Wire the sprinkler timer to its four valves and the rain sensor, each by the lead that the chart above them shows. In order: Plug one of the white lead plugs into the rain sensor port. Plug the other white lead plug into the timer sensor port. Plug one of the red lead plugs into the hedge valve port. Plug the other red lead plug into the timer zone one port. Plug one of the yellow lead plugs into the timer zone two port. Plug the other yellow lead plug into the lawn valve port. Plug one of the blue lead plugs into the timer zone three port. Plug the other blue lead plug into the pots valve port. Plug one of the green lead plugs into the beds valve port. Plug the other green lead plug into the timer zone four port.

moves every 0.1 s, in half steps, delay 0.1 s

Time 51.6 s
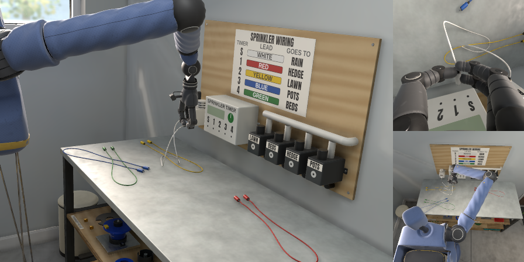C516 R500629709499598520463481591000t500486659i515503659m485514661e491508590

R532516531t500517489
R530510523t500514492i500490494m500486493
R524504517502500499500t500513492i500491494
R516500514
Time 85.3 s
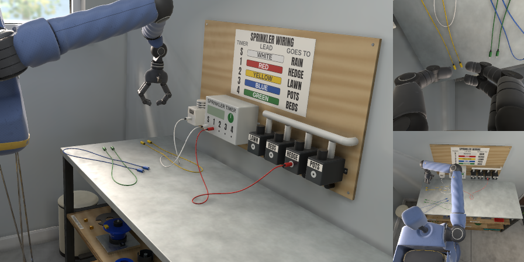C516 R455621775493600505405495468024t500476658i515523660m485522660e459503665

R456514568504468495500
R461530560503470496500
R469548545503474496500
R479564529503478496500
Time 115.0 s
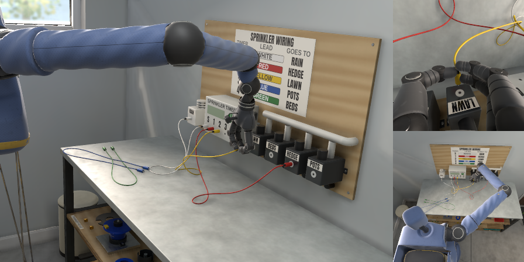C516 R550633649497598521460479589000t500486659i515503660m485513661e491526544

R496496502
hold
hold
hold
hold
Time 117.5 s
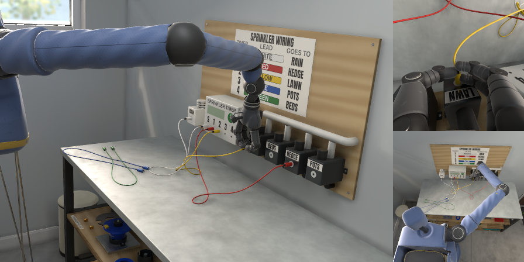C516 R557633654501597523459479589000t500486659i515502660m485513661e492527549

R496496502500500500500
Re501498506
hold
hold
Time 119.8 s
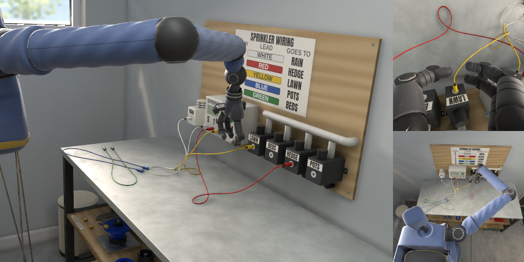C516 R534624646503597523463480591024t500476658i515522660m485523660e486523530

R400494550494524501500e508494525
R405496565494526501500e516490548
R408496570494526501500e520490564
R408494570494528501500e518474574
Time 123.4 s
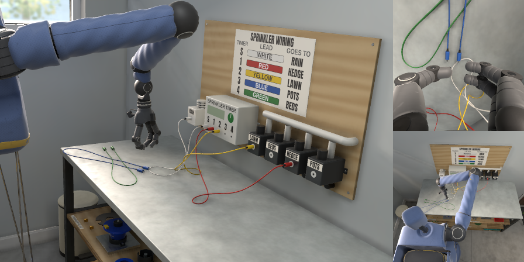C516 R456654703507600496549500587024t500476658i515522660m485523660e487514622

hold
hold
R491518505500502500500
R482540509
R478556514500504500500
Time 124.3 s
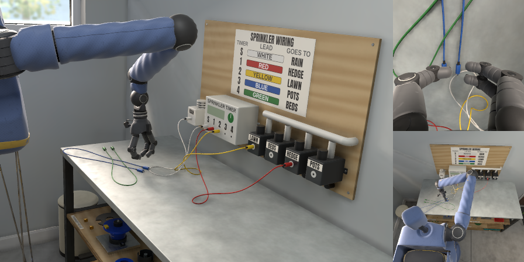C516 R451669707507600495552501585024t500476658i515522660m485523660e486526630

R493534504e500530509
R502528499500500500500
R506522495
R512514492e508524485
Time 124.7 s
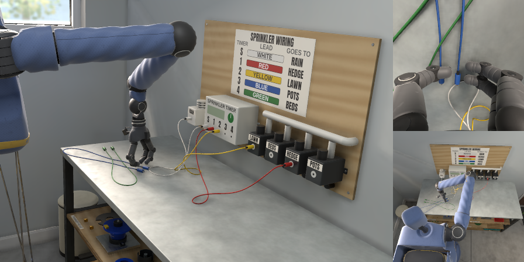C516 R451677707507600495552500585024t500476658i515522660m485523660e487532631

R513508491t500505500i500496500m500496500e512526476
R508504494t500506500i500495500m500495500e509520482
Ri500495500m500495500
Rt500503501i500495500m500495500
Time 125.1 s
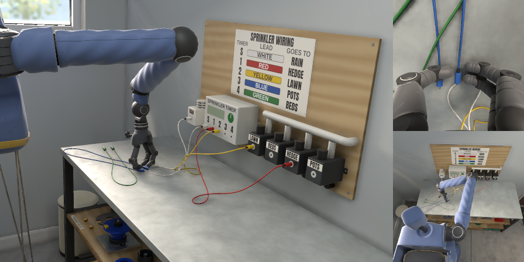C516 R453679706507600495552500585016t500481658i515519660m485519660e488535629

R497502499i500495500m500495500
R497502499t500503500i500495500m500495500
Rt500503500i500496501m500495500
Rt500499500i500496501m500501500
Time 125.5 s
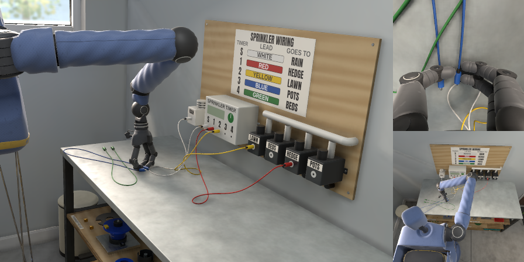C516 R453679705507600495553500585008t500483658i515513659m485514660e488535629

Ri500496501
Ri500495500
Ri500495500
Ri500495500
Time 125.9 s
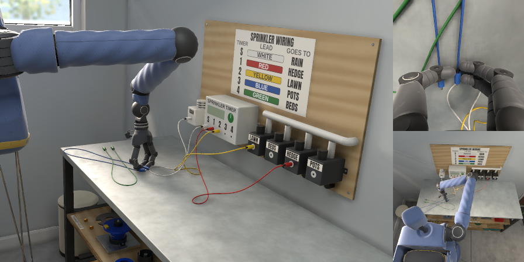C516 R453679706507600495553500585007t500482658i515508660m485515660e488535628

Ri500496500
Rt500501500i500501500m500499499
Rt500508496i500496497m500494497
Rt500515492i500491494m500488494
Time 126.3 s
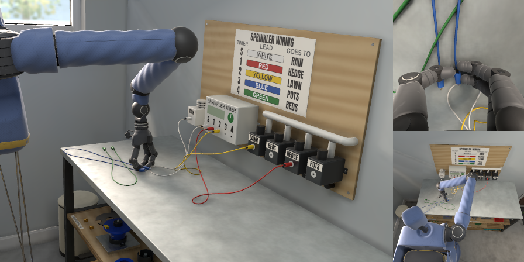C516 R453679705507600495553500585006t500482658i515506659m485515660e488535628

Rt500518489i500487492m500485492
Ri500488493
Rt500516490i500488493m500485492
R498498501
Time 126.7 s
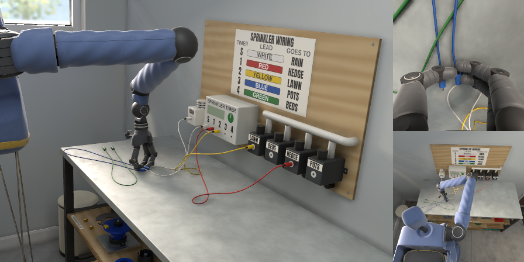C516 R453679705507600495553500585000t500486657i515503658m485514659e488535629

R498496501t500517490m500484492
R498494501
R497492499t500514492i500490495m500486494
R496488500t500513492i500491495m500487494
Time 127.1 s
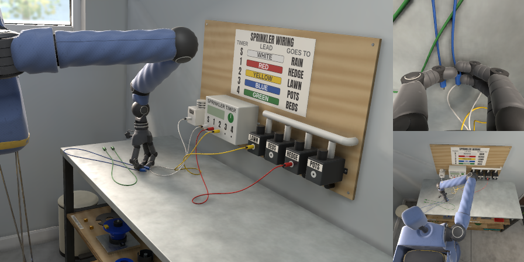C516 R453678705507600495552500585000t500487658i515503658m485514660e488534628

R496482502t500512492
R496474502t500513493
R498466501
R497462499
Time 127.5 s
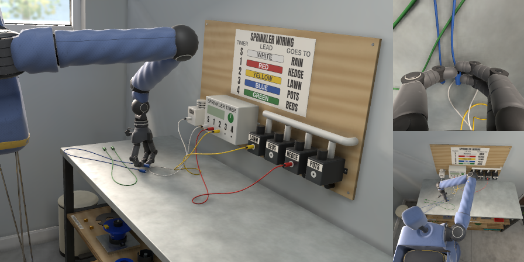C516 R453674705507600496552500585000t500486658i515503659m485514660e488531627

R497462499
R496468502e497478499
R496478502
R498488501
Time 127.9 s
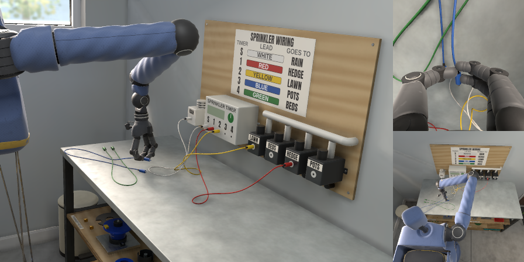C516 R453667705507600496552500585000t500486659i515503659m485514660e488526626

hold
R497496499
hold
hold
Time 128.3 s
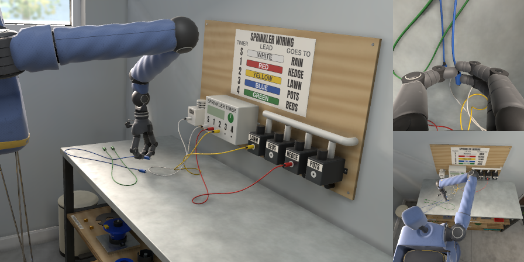C516 R453666705507600495552500585000t500486659i515503659m485514660e488526626

hold
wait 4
R498470501
R498440501
R496414500t500514491i500490494m500486493e498446479
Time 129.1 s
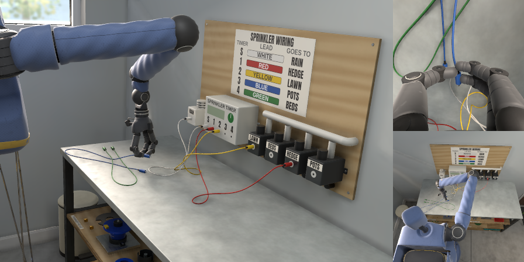C516 R454660706507600496552500585000t500486659i515503659m485514660e488522624

R495402498t500513492i500491495m500487494e493436481
R496394502t500514491i500490494m500486493e490432480
R498392501t500516490i500489493m500485492e490434476
R509394495500492500500t500518488i500487492m500483491e491436464
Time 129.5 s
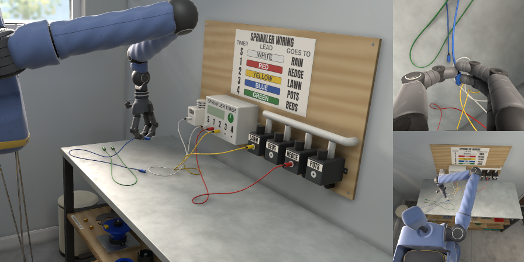C516 R453639705507600496552499585000t500486659i515502659m485514661e486507619

R522400491502482499500e494440449
R547426478504474498500m500482490e503458431
R570456471506468499500t500519487i500487491e511478416
R581484465506464499500
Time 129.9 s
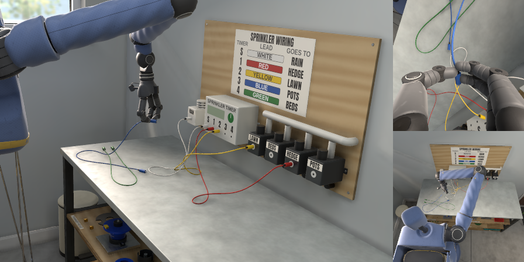C516 R463623701509600501536496593000t500486659i515502659m485514661e486497605

R582500467506464499500
R578506469508464498500
R576506468508464498500e513518417
R573506467507464501500e509516421
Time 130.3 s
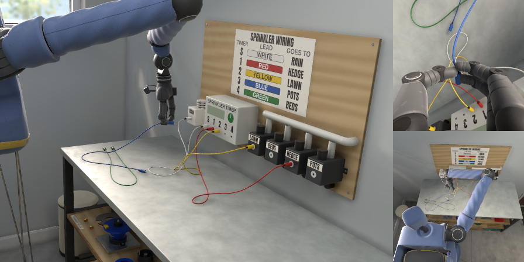C516 R481624694508599509509490599000t500486659i515502659m485514661e489500587

R572504470507464501500
R576506468509464500500
R580506468509464500500
R578508469507466501500e503520449
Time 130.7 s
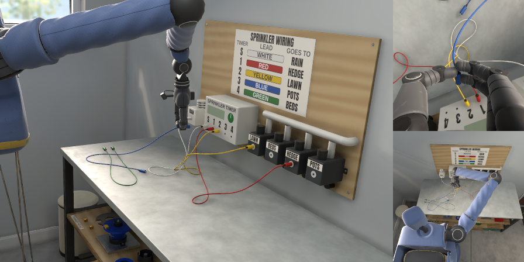C516 R498626687503599516482484597000t500487659i515502659m485514661e490504571

R575508475505468502500e501514463
R566506484505474502500e502516479
R560510494505480502500e504518491
R554514508503486501500
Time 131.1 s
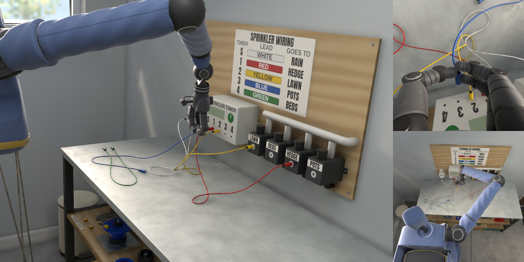C516 R514629683497598520464480591000t500487659i515502659m485514661e490506566

R548516518502492499500t500517488i500488492m500483491
R539514523502496499500t500518488i500487492
R530510518t500516489i500489493m500484492
R523504515499500498500t500514491i500491494m500486493
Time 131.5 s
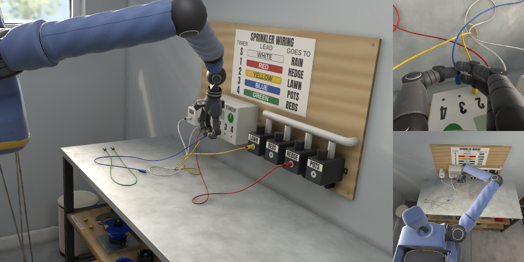C516 R523633687495598521460479589000t500486659i515502659m485514661e492509572

R516498514
R509496509
hold
hold
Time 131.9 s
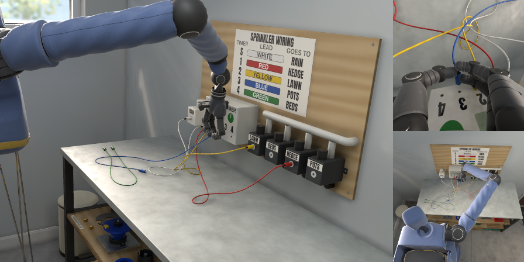C516 R526633689496598521460480589000t500486659i515502659m485514661e492510575

hold
hold
hold
hold
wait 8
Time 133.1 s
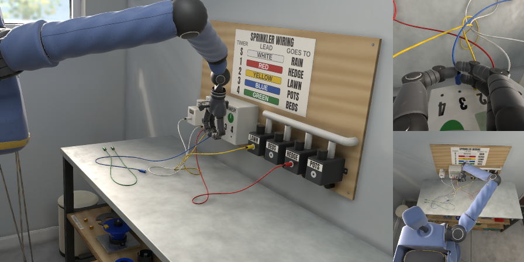C516 R526633689496598521460480589000t500486659i515502659m485514661e492510575

hold
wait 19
R506496508502500499500
R514496515
R514498515e501502524
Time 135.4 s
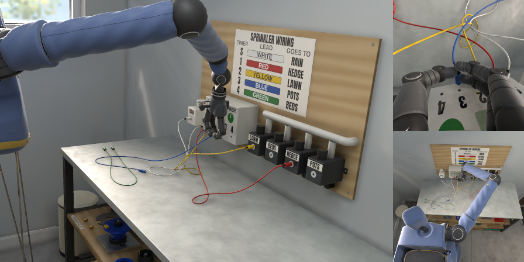C516 R528633691496598521460479589000t500486659i515502659m485514661e492510576

R512498514
R511496512501500497500
R509496509
R512496510i500490494
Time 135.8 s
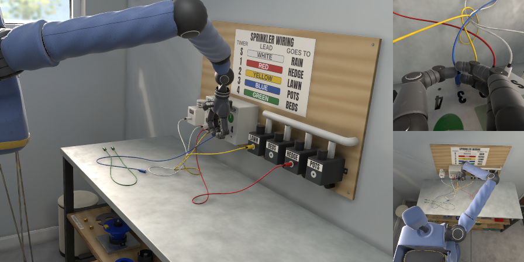C516 R531633692497598521460479589000t500486659i515502659m485513661e492510579

R514496511t500517489i500488493m500484492
R512496510t500518488i500487492m500483491
Rt500519487i500487491m500482490
R499496503
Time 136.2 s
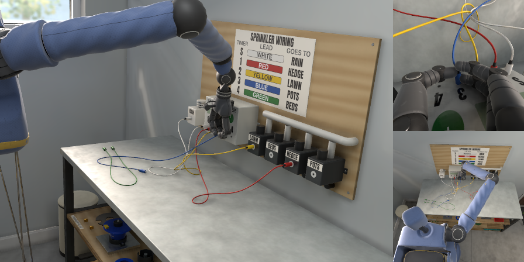C516 R532633693497598521460479589000t500486659i515502659m485513661e492510580

R496496500
hold
hold
hold
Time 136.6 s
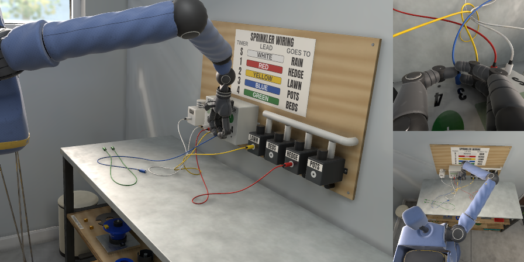C516 R532633693497598522460479589000t500486659i515502659m485513661e492510580

Rt500513491i500494495m500488493
Rt500501496i500508499m500499497
Rt500493499i500517501m500506499
Rt500492500i500517501m500507499
Rt500492501i500513501m500507500
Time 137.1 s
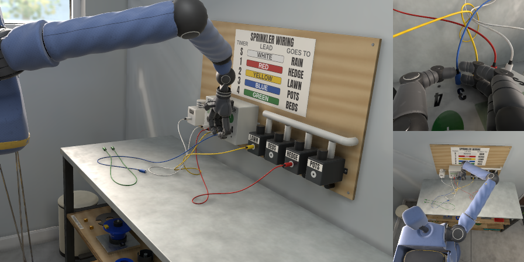C516 R532633693497598522460479589013t500481658i515516660m485518660e492510580

Rt500497500i500505500m500503500
Ri500501500
Rt500501500
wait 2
R489476497t500498500i500502500m500502500
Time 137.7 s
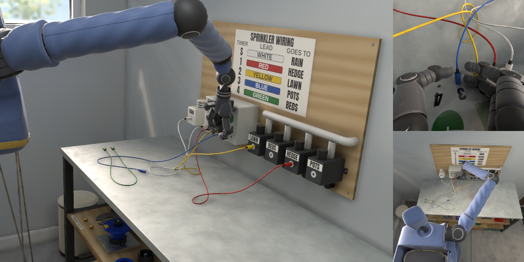C516 R532633693497598522460479589020t500478658i515521660m485521660e492510580

R479456490
R465454480
R449466470e493480465
R429480462e492484454
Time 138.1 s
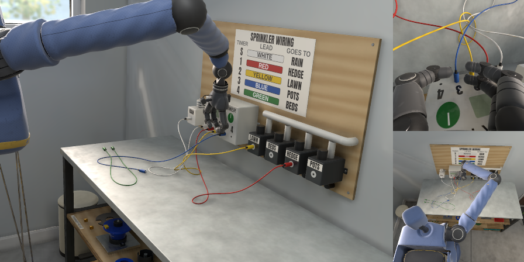C516 R525625689497598522460479589024t500476659i515522660m485523660e491505572

R413486462498502501500
R400492473496514500500
R398492490495526498500e497494490
R402494506493534499500e498488514
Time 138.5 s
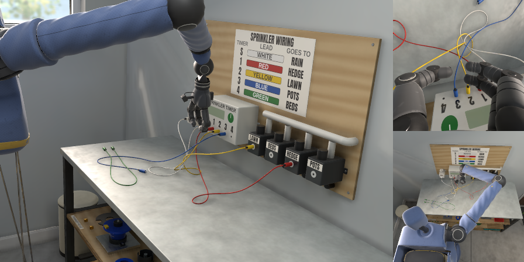C516 R506623683501598520469481593024t500476659i515522660m485523660e489503564

R405494517493536499500
R412496521490536498500
R415494523491534500500
R418494524491534500500e498486566
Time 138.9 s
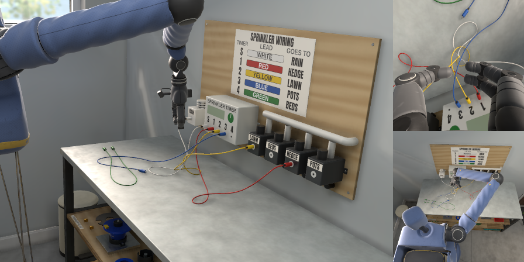C516 R485622687507599512498488599024t500476659i515523660m485523660e489500574

R420494523491536500500e495482573
R418494524491536500500
R418496524492536502500
R416496525492536502500
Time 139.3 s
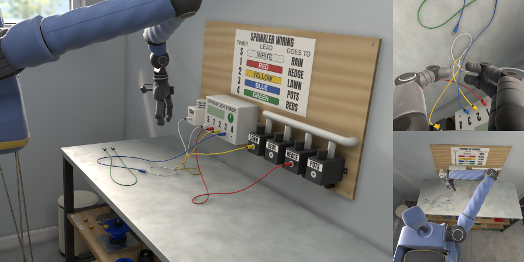C516 R470622692509599505522493597024t500476659i515523660m485523660e488496591

R414496526492534502500e488492578
R412494525492532502500e482484579
R416494525494530501500e469462579
R435496518495522503500e472464559
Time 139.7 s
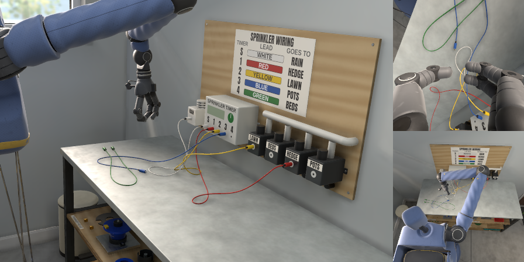C516 R453621697509600498545498589024t500476659i515523660m485523660e483491609

R456496511497512504500
R479496504499506503500
R494498501
hold
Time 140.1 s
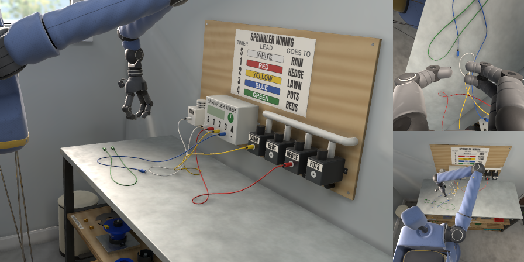C516 R447621698507600496551500586024t500476659i515523660m485523660e481489613

hold
hold
hold
hold
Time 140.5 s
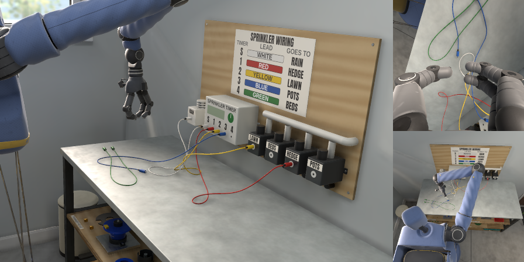C516 R447621699507600496550500586024t500476659i515523660m485523660e481489613

hold
hold
hold
R501522497
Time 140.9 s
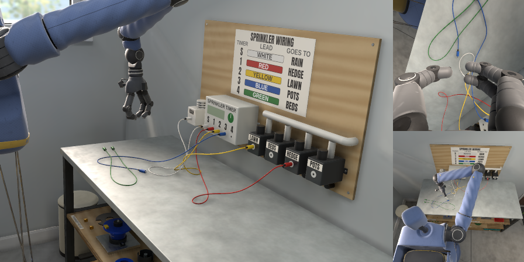C516 R447621699507600496550500586024t500476659i515523660m485523660e481489613

R506548495
R511564490e516544505
R512568489500498500500
R509566491502494499500
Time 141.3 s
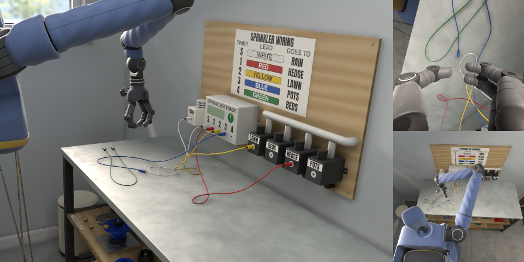C516 R450636696507600495549501587024t500476659i515523660m485523660e484497614

R508566489502492499500
R510566488500492500500e514546502
R511564490499492498500e512542505
R508552494e512536501
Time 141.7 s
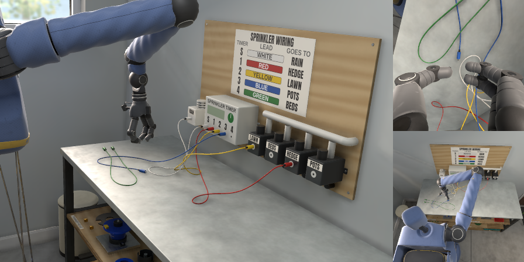C516 R452649694507600496545501590024t500476659i515523660m485523660e487507616

R504536495502498499500
R501518497
R497504499
hold
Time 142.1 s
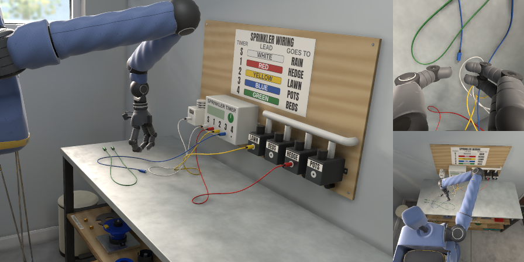C516 R453654693507600496544500590024t500476659i515523660m485523660e488511615

hold
hold
R495518503500502500500
R489542505500504500500
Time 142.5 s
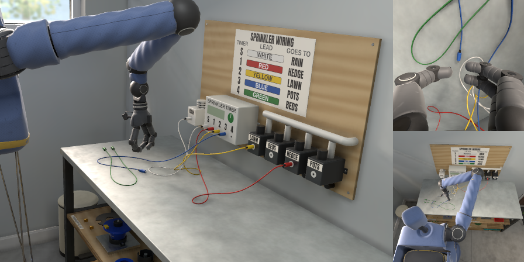C516 R453655694508600496544500590024t500476659i515523660m485523660e488512616

R488558508500508500500e504546525
R489560510499510498500e503550528
R488552506500508500500e508566512
R488540504502504499500e515572490
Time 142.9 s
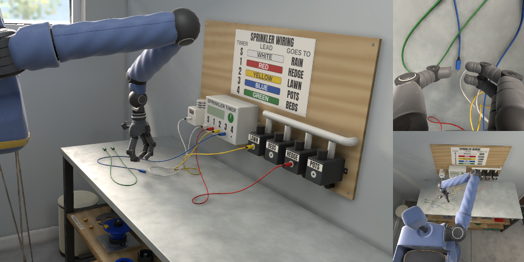C516 R451668695507600495549501587024t500476659i515523660m485523660e489523621

R494530501502502499500e510556493
R496526502
R496524502
R495524503
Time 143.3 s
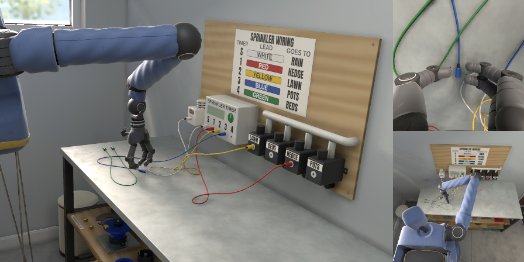C516 R451675696507600496550500586024t500476659i515523660m485523660e490532621

R496520502
R498516501t500505500i500496500m500496500
R497510499t500506500i500495500m500495500
Ri500495500m500495500
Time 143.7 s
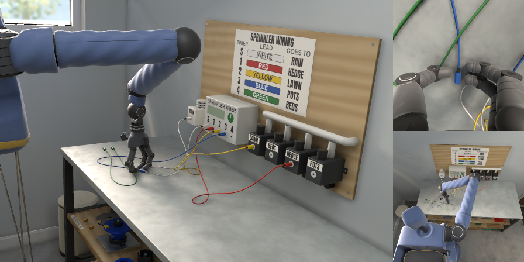C516 R450679696507600496550500586016t500481659i515519659m485519660e490535621

Rt500503500i500496501m500495500
Rt500502500i500496501m500495500
Rt500503500i500496501m500495500
Rt500503500i500496501m500495500
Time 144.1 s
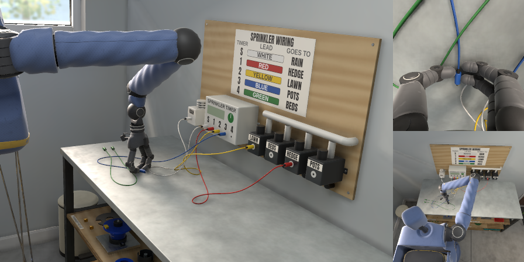C516 R450679696507600496550500586009t500483659i515515659m485515660e490535621

Rt500498500i500496501m500501500
Ri500496501
Ri500496501
Ri500496501
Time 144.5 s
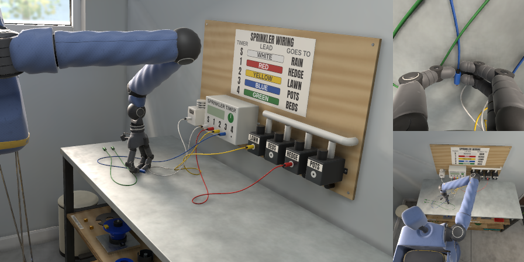C516 R450679696507600496550500586009t500481659i515510659m485515660e490535621

Ri500496501
Ri500496501
Ri500496501
Rt500505498i500499499m500497498
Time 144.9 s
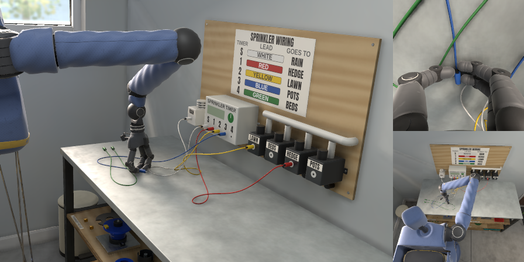C516 R450679696507600496550500586007t500481659i515505660m485516660e490535621

Rt500512495i500494496m500491496
Rt500517490i500489493m500486493
Rt500516491i500489493m500486493
Rt500512494i500492496m500488495
